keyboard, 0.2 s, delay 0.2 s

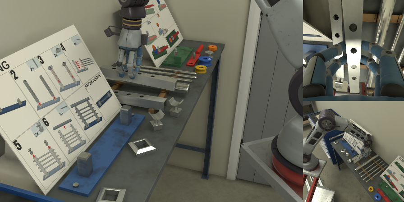R -74 441 1023, -8 100 -4, 27 6 96, 23, tips 18 -19 146, 18 20 146, -18 20 146, -18 -19 146. Base. Camera 539, 0 47 88, 100 0 0

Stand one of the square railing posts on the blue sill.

> d1 r28 s37 k4 q7 j9 x15
